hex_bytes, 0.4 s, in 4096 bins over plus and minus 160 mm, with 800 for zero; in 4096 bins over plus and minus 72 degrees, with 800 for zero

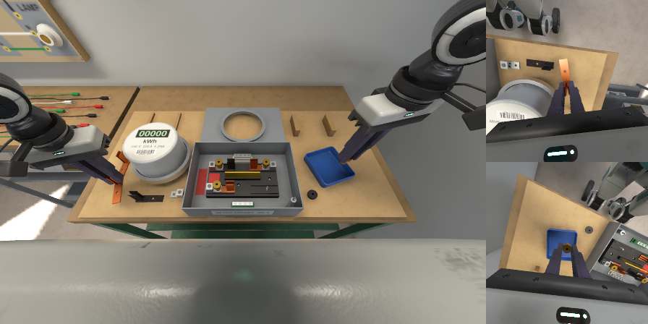R 267 334 234, 0 100 1, -96 0 -27, 22. L -358 403 205, 0 100 0, -96 0 -28, 12. Base. Head 0 57. Camera 475, 0 84 54, 100 0 0

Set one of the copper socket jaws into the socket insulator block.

800800800800800800FF78097EC4DE800800800FFF800800800800800
